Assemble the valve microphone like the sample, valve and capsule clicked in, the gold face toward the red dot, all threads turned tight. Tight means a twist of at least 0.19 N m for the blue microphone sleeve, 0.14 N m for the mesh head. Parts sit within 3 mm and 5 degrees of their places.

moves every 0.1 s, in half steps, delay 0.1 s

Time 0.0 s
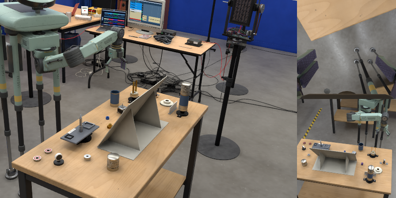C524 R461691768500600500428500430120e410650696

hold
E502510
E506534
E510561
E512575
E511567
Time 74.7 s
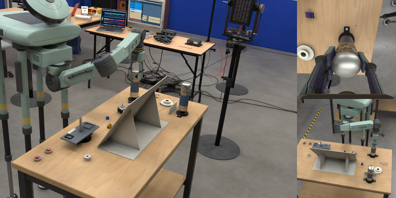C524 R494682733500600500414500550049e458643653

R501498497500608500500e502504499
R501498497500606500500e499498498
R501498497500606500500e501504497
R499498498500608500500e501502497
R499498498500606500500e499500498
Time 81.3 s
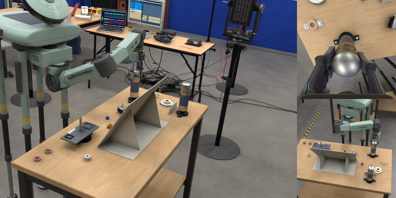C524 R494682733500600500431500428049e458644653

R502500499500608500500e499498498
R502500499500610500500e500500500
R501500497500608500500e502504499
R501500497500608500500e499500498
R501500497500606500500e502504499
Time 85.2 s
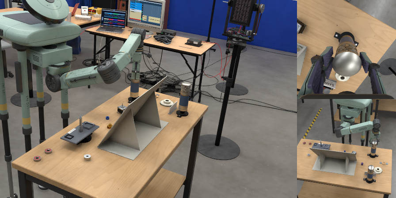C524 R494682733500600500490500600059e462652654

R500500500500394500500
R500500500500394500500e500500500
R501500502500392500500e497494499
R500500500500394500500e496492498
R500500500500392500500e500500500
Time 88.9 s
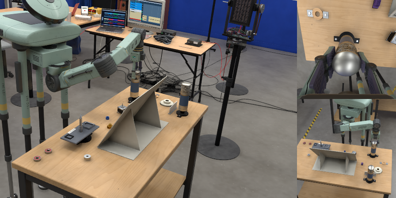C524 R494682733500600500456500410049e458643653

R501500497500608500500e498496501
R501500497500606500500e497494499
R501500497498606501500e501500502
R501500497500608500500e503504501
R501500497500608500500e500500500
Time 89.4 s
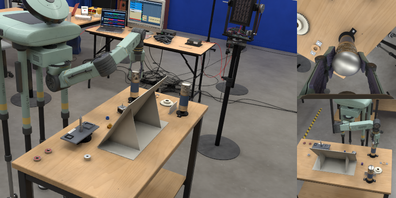C524 R494682733500600500400500490049e457643653

R501500497500608500500e503504501
R501500497500610500500e498498501
R501500497501608502500e500500500
R499500498501606502500e502502499
R499500498500606500500e500500500
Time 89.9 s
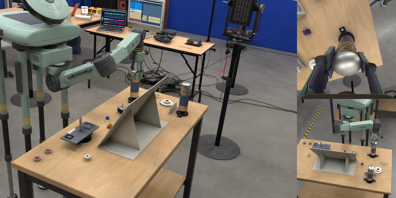C524 R494682733500600500441500580049e457643653

R499500498501610502500e503506501
R499500498501606502500e499502498
R499500498500608500500e502504499
R499500498500606500500e503504498
R499500498500606500500e499500498
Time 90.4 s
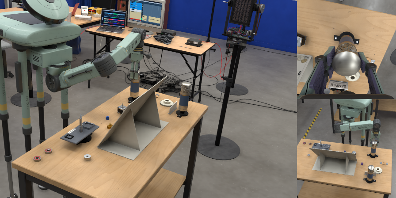C524 R494682733500600500537500593049e458643653

R499500498500608500500e496496498
R500498500500610500500e494494499
R500498500500602500500
R499498498500590500500e481472500
R500500500500564500500
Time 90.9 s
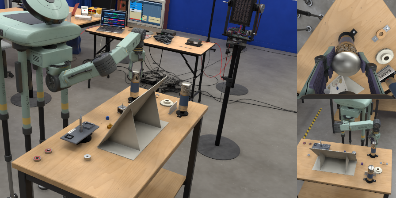C524 R494682733500600500596500529050e456641654

R501500502502532499500
R500500500
R499500498500504500500
hold
hold
R499498498500504500527
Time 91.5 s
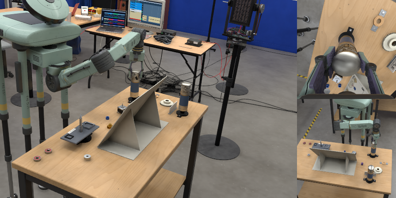C524 R494682733500600500600500493049e454638654

R499492498
R500476500500502500500
R500458500
R499442498
R498432494
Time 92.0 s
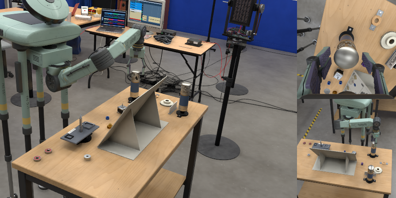C524 R494675732500600500600500492074e453636655

R495448474
R491472453e480500470
R487492425e472512447
R485502407e461518433
R484506410e458518436
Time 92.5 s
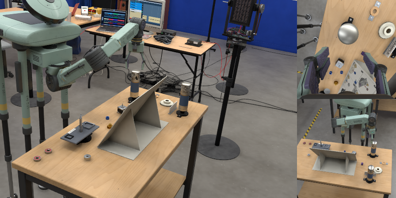C524 R492665720500600500600500492076e448634649

R484508422e464520445
R489508443
R493508464
R496504483
hold
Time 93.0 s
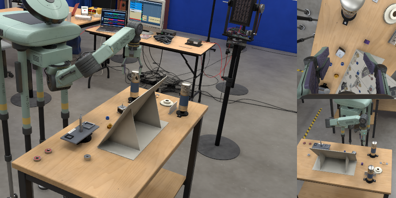C524 R489667703500600501600500492076e439638636

hold
hold
hold
hold
hold
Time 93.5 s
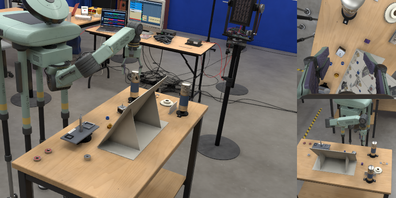C524 R489667703500600500600500492076e438639635

hold
hold
hold
hold
hold
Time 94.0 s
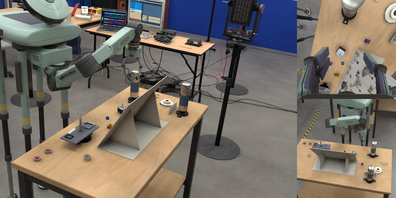C524 R489667703500600500600500492076e438638635

done
